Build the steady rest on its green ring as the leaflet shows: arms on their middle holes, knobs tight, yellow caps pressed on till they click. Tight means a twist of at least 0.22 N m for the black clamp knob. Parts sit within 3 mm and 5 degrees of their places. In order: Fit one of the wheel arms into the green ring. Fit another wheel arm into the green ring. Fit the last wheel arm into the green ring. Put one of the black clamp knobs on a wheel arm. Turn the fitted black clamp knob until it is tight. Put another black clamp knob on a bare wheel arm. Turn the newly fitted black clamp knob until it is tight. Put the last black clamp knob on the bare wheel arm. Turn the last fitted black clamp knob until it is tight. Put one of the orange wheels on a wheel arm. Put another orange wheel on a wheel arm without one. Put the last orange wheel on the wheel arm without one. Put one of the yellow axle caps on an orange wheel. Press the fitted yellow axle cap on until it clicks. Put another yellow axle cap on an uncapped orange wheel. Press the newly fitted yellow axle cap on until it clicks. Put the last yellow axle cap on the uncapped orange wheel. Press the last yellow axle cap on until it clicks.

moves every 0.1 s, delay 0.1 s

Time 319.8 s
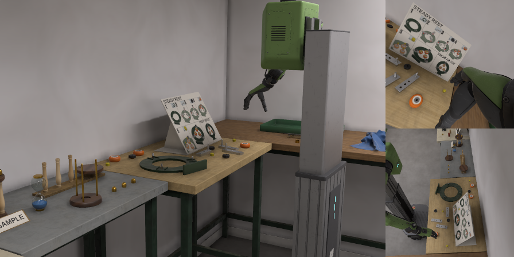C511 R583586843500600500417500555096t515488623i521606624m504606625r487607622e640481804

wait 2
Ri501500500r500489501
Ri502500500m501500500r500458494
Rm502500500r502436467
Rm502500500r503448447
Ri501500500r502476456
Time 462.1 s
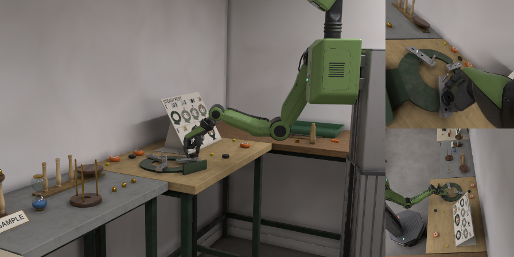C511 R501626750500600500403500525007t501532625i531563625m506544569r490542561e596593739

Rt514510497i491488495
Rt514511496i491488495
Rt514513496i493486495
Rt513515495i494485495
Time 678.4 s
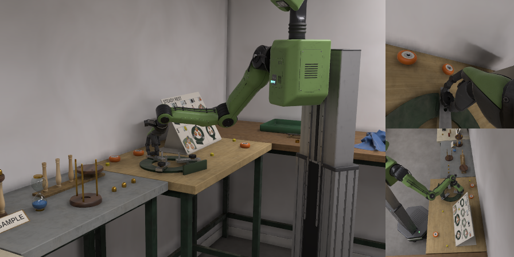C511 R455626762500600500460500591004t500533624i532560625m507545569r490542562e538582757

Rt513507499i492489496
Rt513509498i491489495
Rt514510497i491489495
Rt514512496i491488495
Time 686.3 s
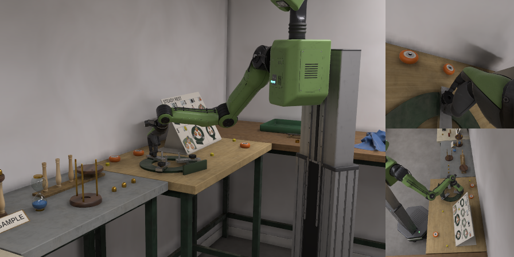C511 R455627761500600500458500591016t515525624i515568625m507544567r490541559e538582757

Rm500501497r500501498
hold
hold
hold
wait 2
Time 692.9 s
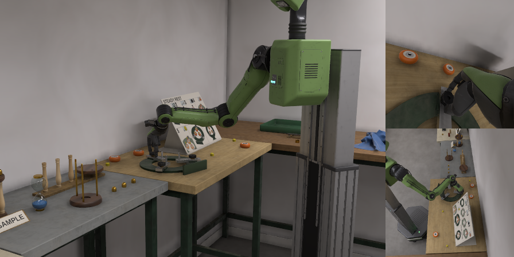C511 R455627761500600500458500591016t511525625i518567626m507545570r490541562e538582757

Rt504499500i497502500
Rt503496500i499505500
Rt500496500i500505500
Rt493498500i506503500
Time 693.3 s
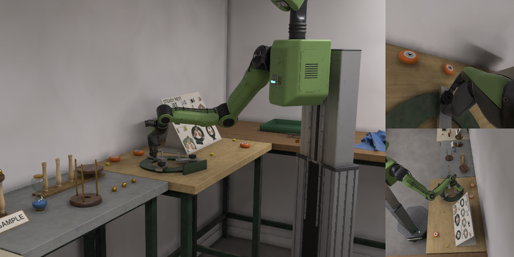C511 R455627761500600500458500591020t517522625i514571625m507545570r490541562e538582757

Rt485502500i514498500
Rt481507500i518493500
Rt485510500i514491500
Rt495511499i505490499
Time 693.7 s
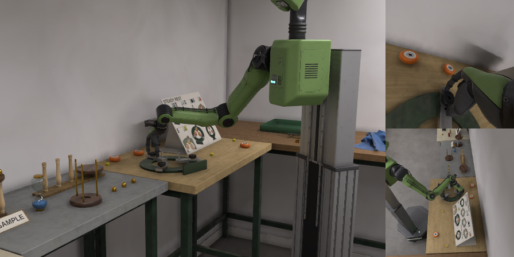C511 R455627761500600500458500591017t500524625i530568626m507545570r490541562e538582757

Rt506514499i496487497
Rt512515499i491484496
Rt514509500i492488497
hold
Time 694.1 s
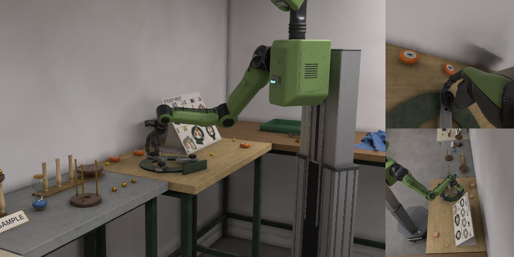C511 R455627761500600500458500591005t498533624i532561625m507545570r490541562e538582757

Rt514508499i492489496
Rt513509498i491489495
Rt514511497i490488495
Rt514512496i491488495
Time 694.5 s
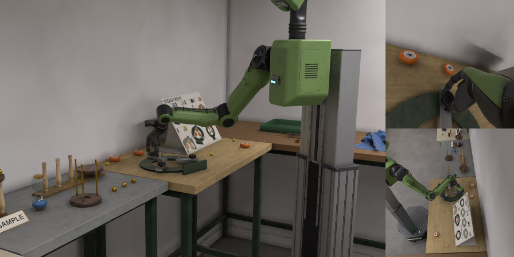C511 R455627761500600500458500591011t504529625i528565626m507545570r490541562e538582757

Rt514514495i492487495
Rt514515495i494485495
hold
Rt505500500i496501500
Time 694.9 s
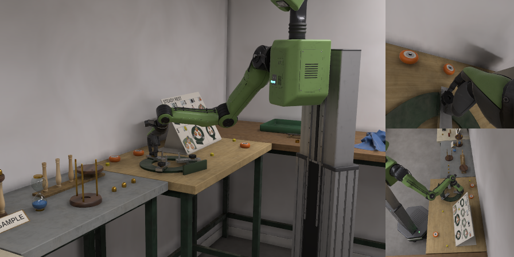C511 R455627761500600500458500591016t513525625i517568626m507545570r490541562e538582757

Rt503497500i498504500
R500500500500500500500t502496500i498505500
Rt497497500i503504500
Rt489500500i511500500
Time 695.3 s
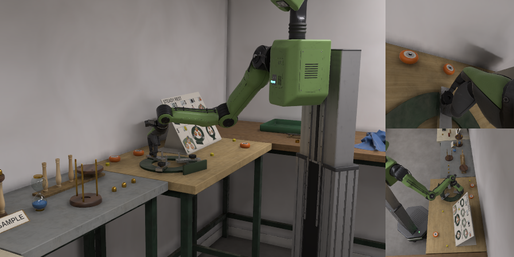C511 R455627761500600500458500591021t517522625i514572625m507545570r490541562e538582757

Rt482505500i517495500
Rt482509500i517491500
Rt490510499i509491499
Rt501513499i499488498
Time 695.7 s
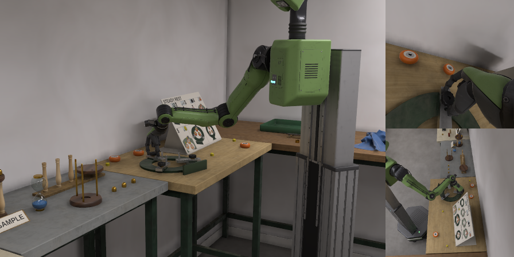C511 R455627761500600500458500591015t497526625i533566626m507545570r490541562e538582757

Rt510515499i492485496
Rt512514499i491485496
Rt513508500i492488497
Rt513508499i492489496
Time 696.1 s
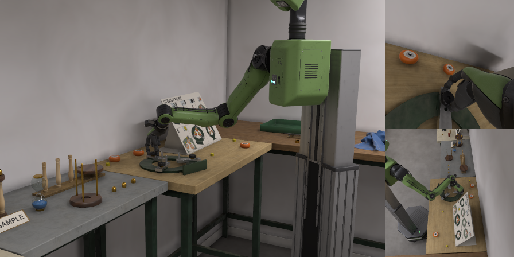C511 R455627761500600500458500591004t499534625i532561625m507545570r490541562e538582757

Rt514508498i492489495
Rt514509497i492489495
Rt514510497i491488495
R500500499t515512496i491488495
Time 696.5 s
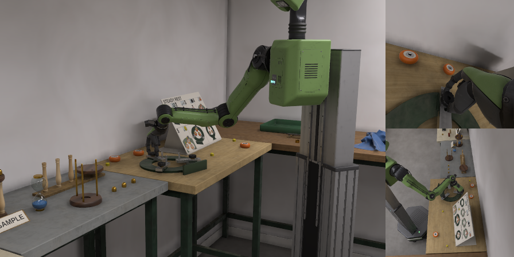C511 R455627761500600500458500591010t504529624i527565625m507545570r490541562e539582757

Rt514514496i492487496
Rt515515496
hold
Rt509497500i497503500
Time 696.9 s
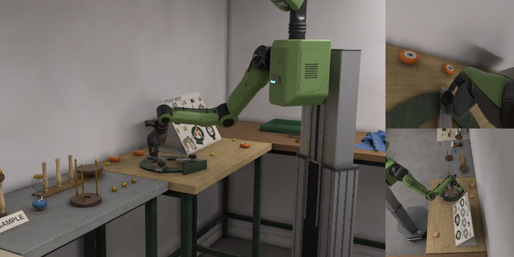C511 R455627761500600500457500590015t509526624i517568625m507545570r490541562e538582757

Rt508494500i497506500
Rt506495500i499505500
Rt494498500i507502500
Rt484503500i514497500
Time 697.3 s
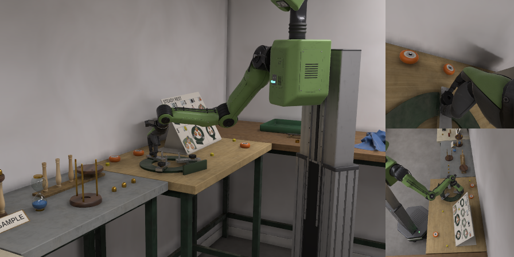C511 R455627761500600500458500591022t516521624i515572625m507545570r490541562e539582757

Rt481508500i518493500
Rt486510500i512491500
Rt497512500i503490499
Rt508515499i495487497
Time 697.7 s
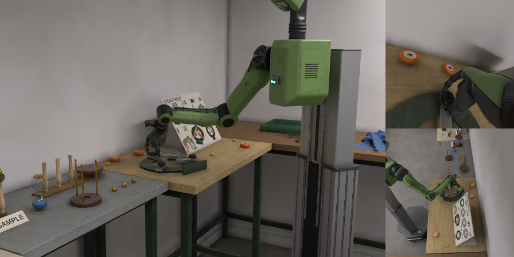C511 R455627761500600500458500591012t496528625i534565626m507545570r490541562e538582757

Rt512516499i491485496
Rt514509500i493488497
Ri492489496
Rt515508499i492489496
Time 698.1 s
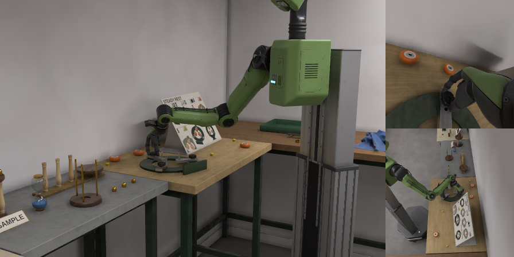C511 R455627761500600500458500591005t499533625i532562626m507545570r490541562e538582757

Rt515509498i491489495
Rt517509497i491489495
Rt518510497i491489495
Rt518511497i491488496
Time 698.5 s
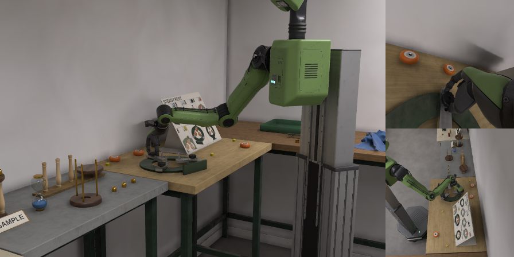C511 R455627761500600500457500590009t500531624i526565625m507545570r490541562e539582757

Rt519512497i493487496
hold
Rt514497501i495502500
Rt512494501i497505500
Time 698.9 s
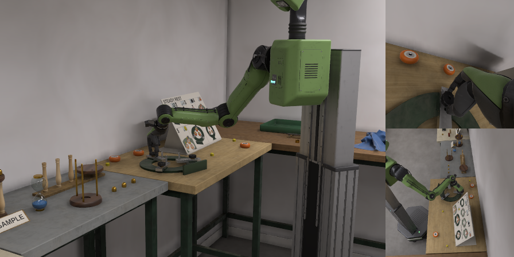C511 R455627762500600500457500590014t507527624i517567625m507545570r490541562e539582757

Rt509494500i498506500
Rt498497500i504504500
Rt487501500i512500500
Rt481506500i517494500
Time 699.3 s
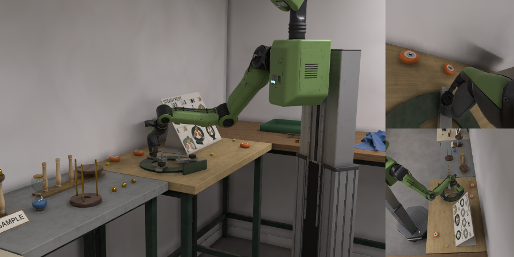C511 R455627761500600500458500591023t514521624i517572625m507545570r490541562e538582757

Rt483509500i515491500
Rt493511500i507490500
Rt504514500i498488498
Rt512516499i492485496
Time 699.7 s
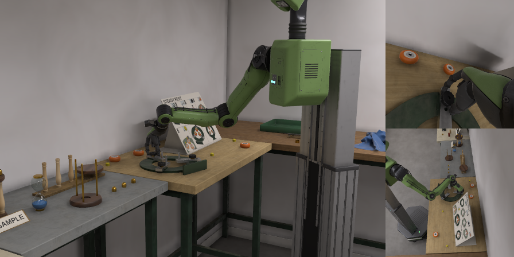C511 R455627761500600500458500591009t496530625i534564626m507545570r490541562e538582757

Rt514510500
Ri492489496
Rt513508499i492489496
Rt514509498i491489496
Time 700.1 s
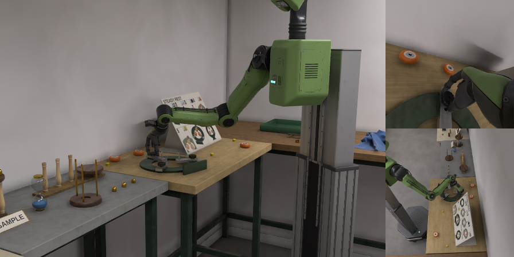C511 R455627761500600500458500591006t500532625i531562626m507545570r490541562e538582757

Rt515509497i491489495
Rt517510497i491489495
Rt518511497i491488495
Rt519512497i493487496
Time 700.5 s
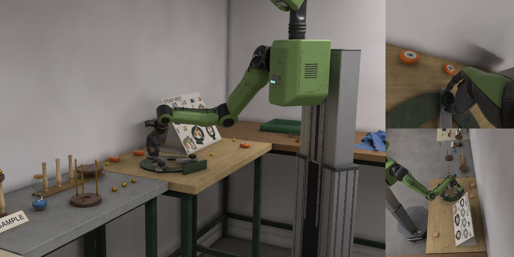C511 R455627761500600500457500590011t502529623i523565625m507545570r490541562e538582757

Rt518514497i494486496
Rt514513497i498487496
Rt512506499i499493498
Rt511496500i499503500
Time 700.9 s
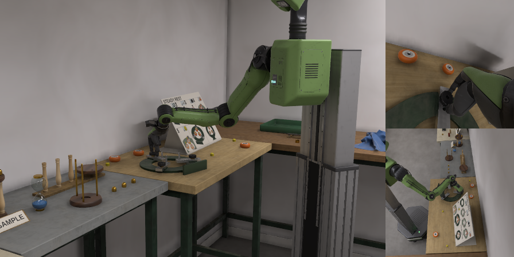C511 R456627762500600500457500591012t507528624i516566625m507545570r490541562e539582757

Rt510493501i498507501
R498500497
Rt503497500
Rt500498500i501502500
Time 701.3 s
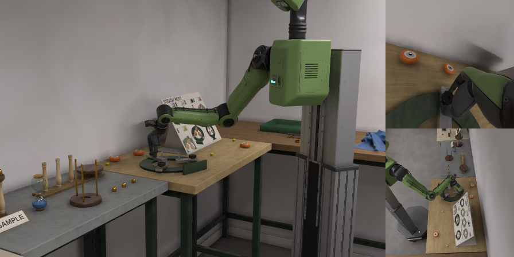C511 R455627761500600500458500591022t516521625i514571626m507545570r490541562e538582757

Rt498499500
Rt500501500i500501500
Rt499500500i500501500m500500502r500499502
Rm499499505r500499504
Ri500502500m499500502
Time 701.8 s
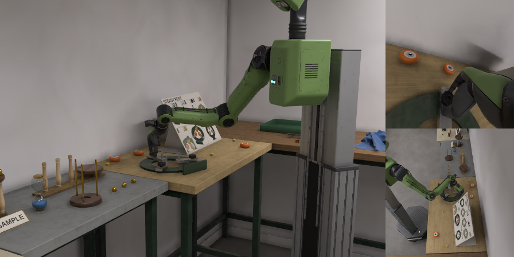C511 R455627761500600500458500591023t515520624i515572626m507545570r490541562e538582757

Rt500498500i500504500m500500502
R500501500i500504500m500500501
Ri500504500
R500502500t500499500i500503500
hold
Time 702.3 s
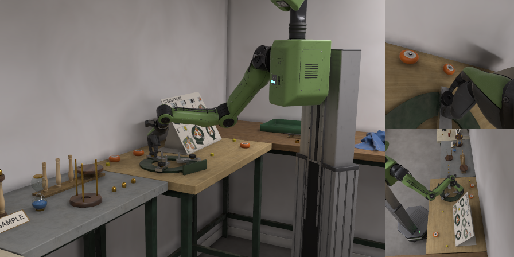C511 R455627761500600500458500591026t515519624i515575625m506544574r490540566e538582757

R500500500
hold
hold
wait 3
Rt500501500
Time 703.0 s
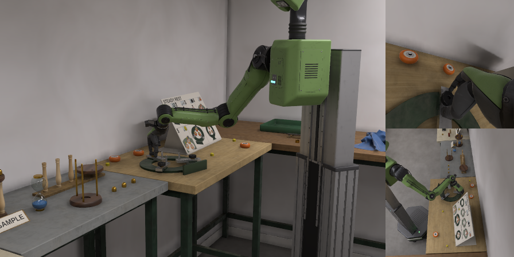C511 R455627761500600500458500591027t515518624i515577625m506544574r490540566e539582757

Rt500505500i500496500
R500501500
Rt500505500i500495500
R500502500t500504500i500495500
Rt500504500i500495500
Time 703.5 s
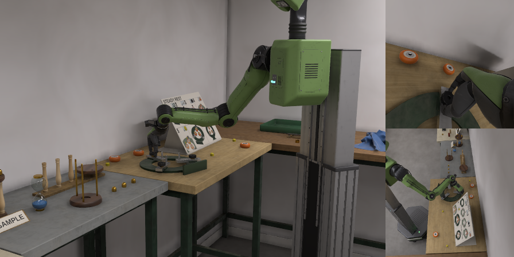C511 R455627761500600500458500591021t515523625i515573625m506544574r490540566e538582757

Rt500499500i500495500
Rt500499500i500495500
Ri500495500
Ri500494500
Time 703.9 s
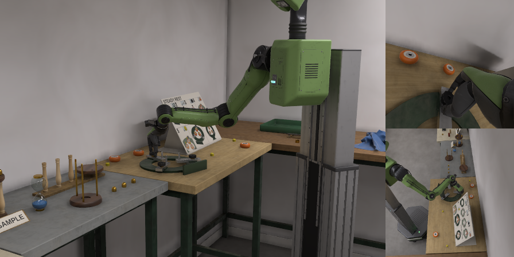C511 R455627761500600500458500591020t515522625i515570626m506544574r490540566e538582757

Ri500494500
R501502499t500502499i500497499
Rt501508499i501493498r500500499
R500502499t501513497i502487496m500500497r500500497
Rt501516497i502484496
R500502499m500500497r500500497
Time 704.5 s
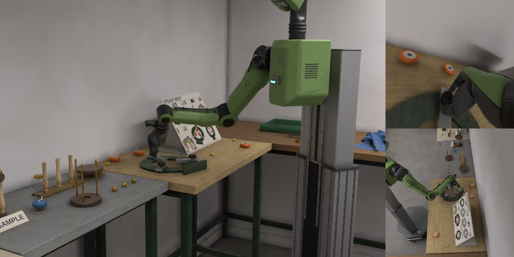C511 R455627762500600500458500591017t515523624i515567625m506544573r490540564e539582757

Rm500500497r500500497
Rm500500497
Rm500500497r500500497
hold
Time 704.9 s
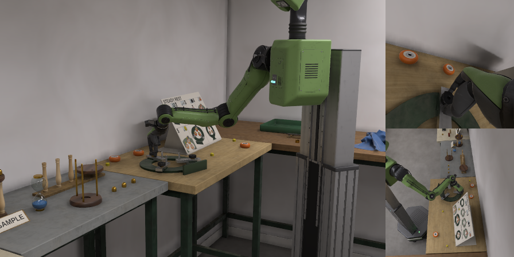C511 R455627762500600500458500591017t515524624i515567625m506544568r490540561e539582757

R500500500500500500500i502488497m500500497r500501497
Rt501513497i502489497m500500498
Rt501502500i501502501m500496509r500500499
Rt500483502i502519502m498510540r500499503
Rt500473501i505532500m498539556r500499506
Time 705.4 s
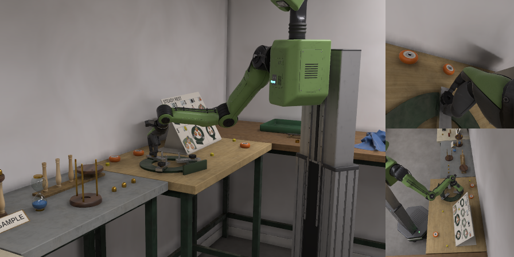C511 R455627762500600500458500591016t515524624i515568626m506543568r490541558e539582757

Rt500470499i505530499m498562546r500500507
Ri506519498m501554522r500500505
Rt500488497i504508499m502538507r500500503
Ri503506498
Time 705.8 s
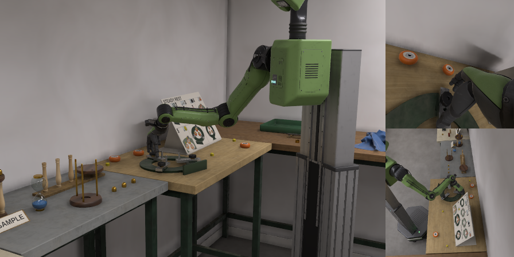C511 R455626762500600500458500591088t515494625i521600626m504594626r490540565e539582757

Rt500496499
Rt500507501i501497500m500495500
Rt500516501i500490500m500488500
Rt500513501
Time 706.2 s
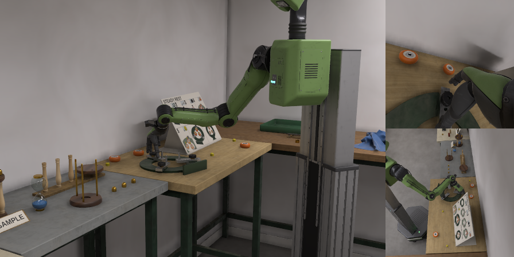C511 R455627762500600500458500591096t515489623i524601626m506605625r490540566e539582757

Rt500509500m500489499
Ri500493499m500488500
Rt500503498i500490500m500488500
R500500500t500509500i500489500m500488501
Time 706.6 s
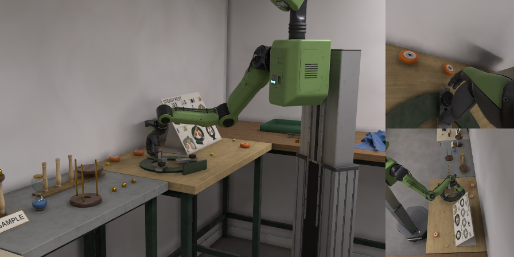C511 R455627761500600500458500591072t515504625i523591626m506590625r490540566e539582757

Rt500512500i500490500m500495500
Rt500511500i500496500m500495500
Rt500499500i500499500
Rt501507499i500494499m500491498r500500499
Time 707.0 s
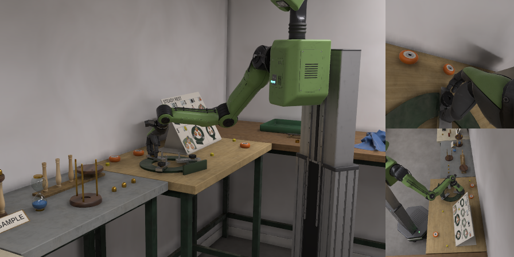C511 R455627762500600500458500591050t515514625i523578626m506580626r490540566e538582757

Rt502520496i499487498m500487497r500500497
Rt503531493i499483497m500484496
Rt499497501i501504501m500505502r500500501
Rt499492501
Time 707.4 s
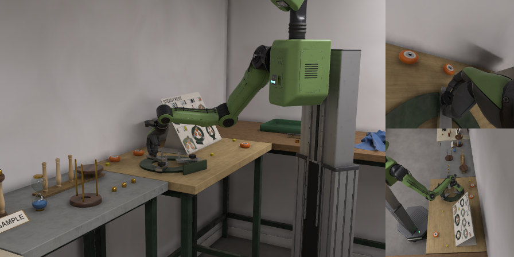C511 R455627761500600500458500591028t516525623i523568624m506567623r490540564e539582757

Rt499490501i501509501m500511502
Rt499494500i500504500m500504500
Rt500499501i500501500
Rt500501500m500499500
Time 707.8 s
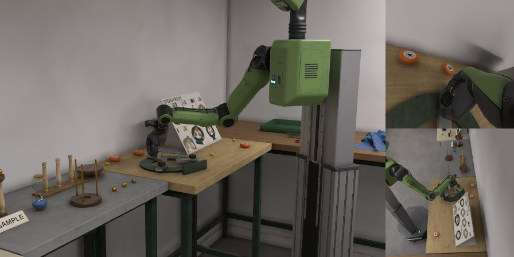C511 R455627762500600500458500591047t515516624i524577626m506577625r490540566e538582757

Ri500499500
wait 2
R500500499501497500500
R500499499502493500500
R500499499503491500500
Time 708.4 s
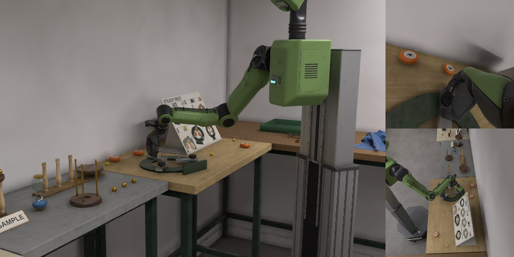C511 R455627762500600500457500590044t515517624i524577626m506577626r490540566e539582757

R499499499503490500500
R499500499503490500500
R499499498502492500500
hold
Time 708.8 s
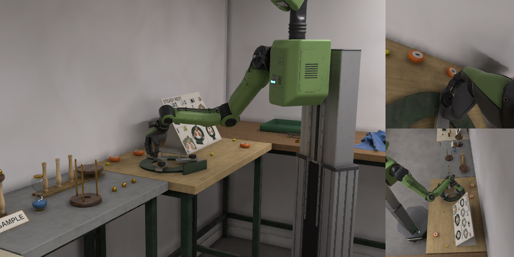C511 R454626761499600504443496582044t515517624i524576626m506577626r490540566e541582759

hold
hold
Rt500505500i500494500m500495500
hold
Ri500494500m500495500
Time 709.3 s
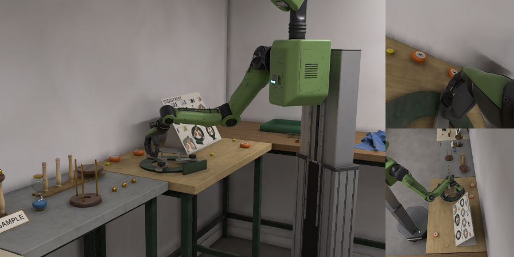C511 R454626761499600505441495581043t515518624i524575626m506576626r490540566e542582760

Rt500504500i500494500m500495500
Rt500504500i500494500m500495500
Ri500494500m500494500
Rt500499500i500499500m500494500
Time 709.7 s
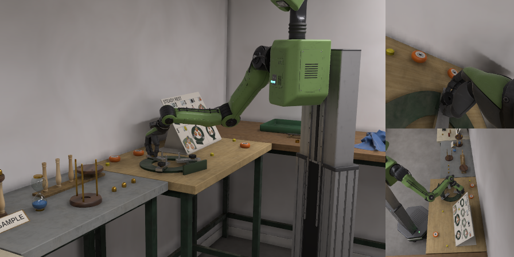C511 R454626761499600505441495581030t515523624i524568626m506569626r490540566e542582760

Rt501506499i499495499m500497499
Rt502520495i498489497m500492496r500500498
Rt503533488i498483494m500486493r500500497
Rt503531490i498485495m500487494
Ri498484494m499486494r500500497
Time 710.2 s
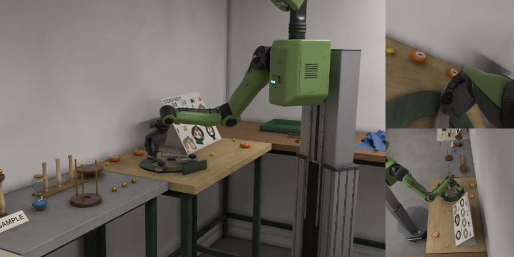C511 R454626761499600505441496581026t515525624i524565626m506566625r490540564e542582760

Rt503530490i497484495r500500497
hold
Rr500500497
R500500500500502500500t503527491i497486495m501488495
R500500500499505500500t502525492i498486496m501489496r500501497
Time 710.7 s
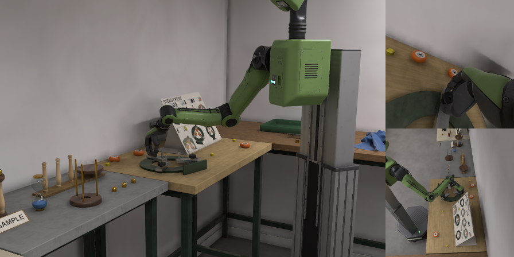C511 R454626761499600505441496581025t515525624i524565626m505566625r490540560e542582760

R500500501498508500500
R501500501497511500500t503525492r500501498
R501500500497512500500
R501500501497512500500t506529490i496485495m499486494r500501499
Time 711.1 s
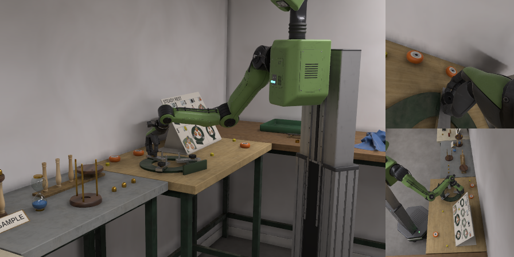C511 R454626761500600502450498587026t513525624i525565626m507567625r490541557e540582758

R501500501497512499500t507532488i496484494m499484493
R501500501497512499500t509535486i496482493m499483492r500502499
R501500500498511500500m499483493
R501500500498509500500
